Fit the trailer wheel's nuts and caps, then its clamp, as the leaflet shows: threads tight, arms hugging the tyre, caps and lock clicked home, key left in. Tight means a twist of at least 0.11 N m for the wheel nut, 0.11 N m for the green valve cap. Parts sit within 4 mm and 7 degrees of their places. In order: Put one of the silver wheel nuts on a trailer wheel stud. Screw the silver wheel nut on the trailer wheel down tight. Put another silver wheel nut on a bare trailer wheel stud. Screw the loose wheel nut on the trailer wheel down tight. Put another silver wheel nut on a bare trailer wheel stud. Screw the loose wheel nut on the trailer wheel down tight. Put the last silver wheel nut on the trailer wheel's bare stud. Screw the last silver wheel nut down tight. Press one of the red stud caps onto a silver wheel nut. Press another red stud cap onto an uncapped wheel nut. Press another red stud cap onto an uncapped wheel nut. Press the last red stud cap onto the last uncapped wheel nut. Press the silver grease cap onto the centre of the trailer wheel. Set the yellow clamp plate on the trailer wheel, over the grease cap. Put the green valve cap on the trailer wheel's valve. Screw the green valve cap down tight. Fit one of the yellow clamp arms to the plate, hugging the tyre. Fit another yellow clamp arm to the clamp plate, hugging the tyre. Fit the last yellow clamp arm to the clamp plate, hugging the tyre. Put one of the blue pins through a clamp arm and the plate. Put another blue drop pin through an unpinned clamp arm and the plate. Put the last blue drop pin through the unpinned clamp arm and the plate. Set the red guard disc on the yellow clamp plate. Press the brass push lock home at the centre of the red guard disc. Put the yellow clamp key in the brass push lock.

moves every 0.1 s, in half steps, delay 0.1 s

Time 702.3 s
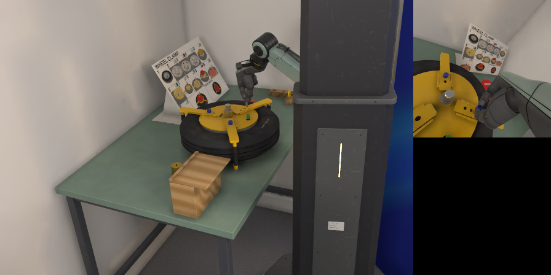C528 R523676659500600500463500593001t521543648i521572650m509554576r487552567e601650582

R493504499508500503500
R493506499508500503500
R495506498
R498506501
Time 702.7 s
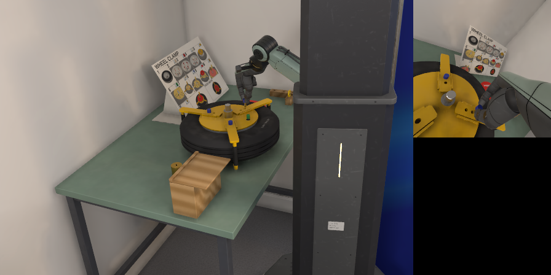C528 R522677659498600504463496593001t520543648i521573650m509554577r487551568e603650581

R498506501
R500504500
R500504500
R500506500
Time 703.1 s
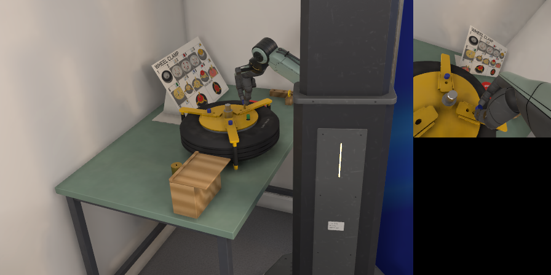C528 R521678659498600504463495593001t520543648i521573650m509554577r487551568e603649581

R500508500
R500508500
R502506499
R502506499
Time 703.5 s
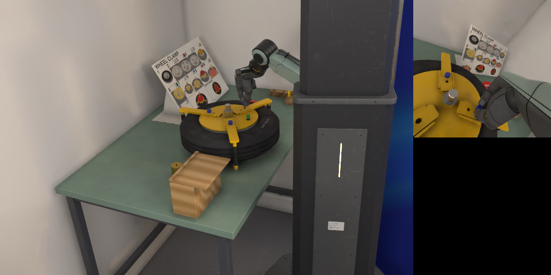C528 R521680659498600504463495593001t520543648i521573650m509554577r487551568e603649580

R500508500
R500510500
R500512500
R500510500
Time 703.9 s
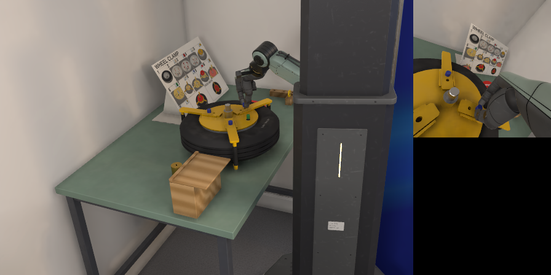C528 R521682659498600504463495593001t520543648i521573650m509554577r487551568e604649580

R500506500
hold
hold
Rt500506499m500500501r500500501
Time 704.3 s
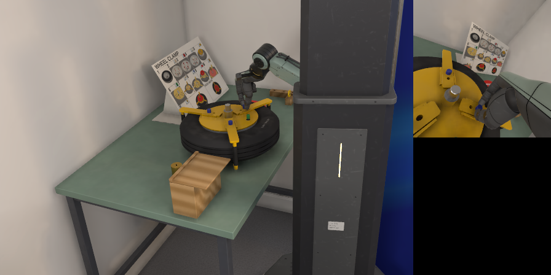C528 R521683659498600504463495593001t520543648i521573650m509554577r487551568e604649580

Rt500503499i500497499
Rt501500500i500501500m500500499r500500499
Rt500499500m500500499r500500499
hold
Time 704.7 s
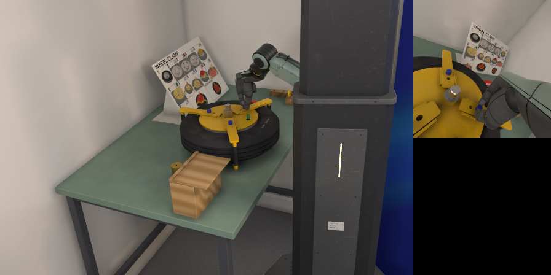C528 R521683659498600504463495593002t520542648i521574650m509554577r487551569e604649580

Rt500499500i500501500
Rt500498500i500502500
Rt500495500i499505500m500500502r500500501
Rt500494500i499504500m500498504r500498506
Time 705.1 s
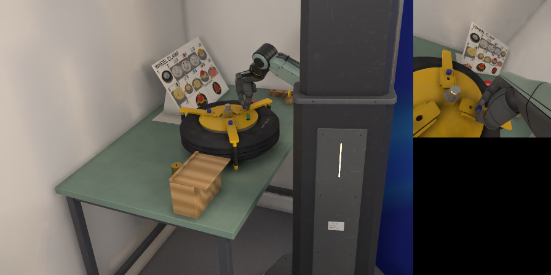C528 R521683659498600504463495593006t520540648i521576650m509554577r487551568e604649580

Rm500497506r500497508
Rm500498506r500498508
R500498500t499498501m500498505r500500505
Rm499502505
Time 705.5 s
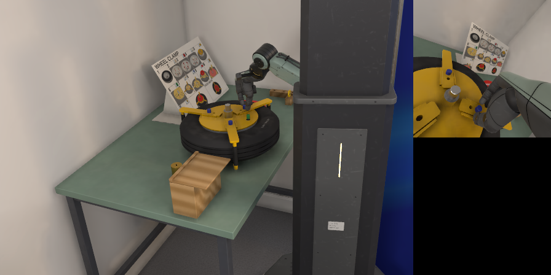C528 R521683659498600504463495593011t520535648i520579650m509551583r487548576e604649580

R500494500m499502505r500500502
R500488500
R500480500
R500474500t500501500i500498500
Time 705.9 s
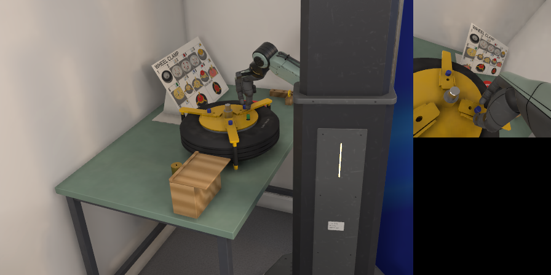C528 R521682659497600504463495593013t519533649i520579650m508552589r487548580e604649580

R502478519t500498500i500502500
R504490546497500499500t500494499i499506499
R505500572t500491499i499509499
R505500589497500497500t500489500i499511500
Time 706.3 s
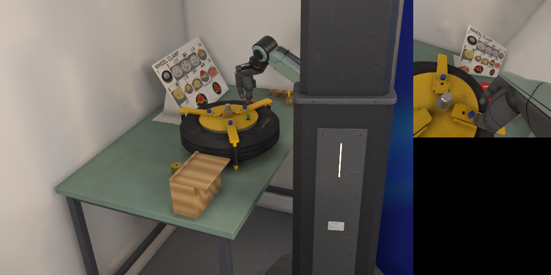C528 R522678664498600504463496593016t519531649i520581650m508553589r487548580e600650582

R507500599497500497500t500489500i499511500
R508500601497500499500t500489500i500511500
R508500601499500498500t500492500i500508500
R508500601499500498500
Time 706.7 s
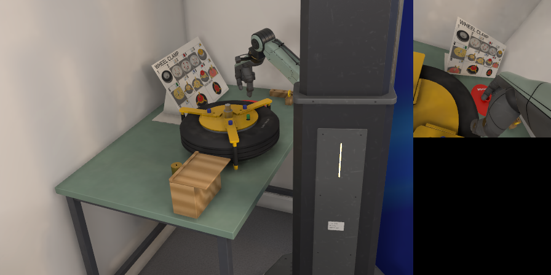C528 R523678687499600500462500593040t519516649i519597650m508553589r487548580e585650598

R507508599
R507518599
R506532595
R505544589
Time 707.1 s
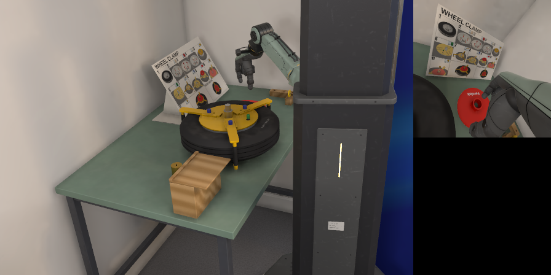C528 R525680707500600499462501593044t519513649i519600650m508553589r487548580e580648609

R506558580
R506570569
R503578553
R502578536
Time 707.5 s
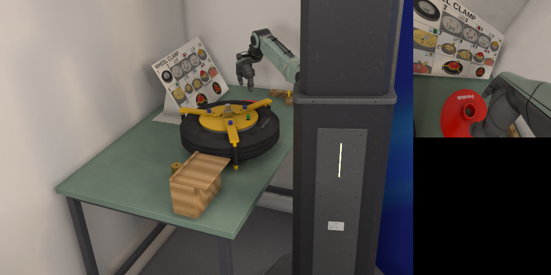C528 R526692725500600499462501593044t519513649i519600650m508553589r487548580e577645622

R500570522
R499558509
R498538501
R499516498
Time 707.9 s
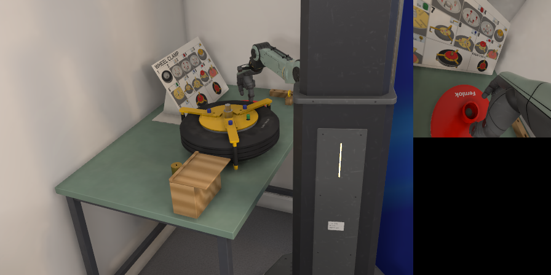C528 R527708731500600499462501593044t519513649i519600650m508553589r487548580e576643626

hold
R499500498
hold
R496506500
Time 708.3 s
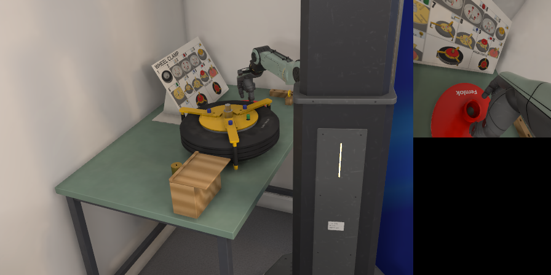C528 R527709731500600500462500593044t519513649i519600650m508553589r487548580e576643626

R492512501
R493516503
R493518503
R494520502502502499500
